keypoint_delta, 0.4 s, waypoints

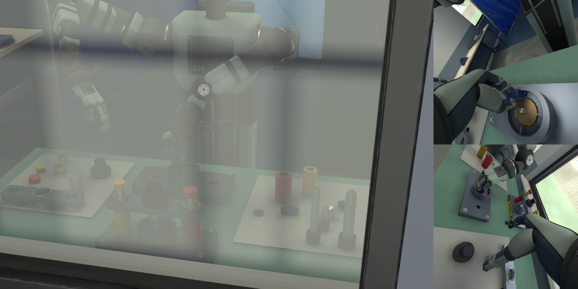R -342 671 1616, 0 100 0, 65 0 -76, 81, tips 13 -11 103, 20 89 104, 5 90 105, -8 34 55. L -114 767 1583, 0 100 5, 53 4 -85, 10, tips 13 -24 104, 20 -47 106, 5 -47 105, -8 -35 47. Base. Camera 844, 0 42 91, 100 1 0

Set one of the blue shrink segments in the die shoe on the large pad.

R500500500t500500500i500500500r500500500 L505501503487499504498500487t501486495i498507497m499507497r500500501 B500500500
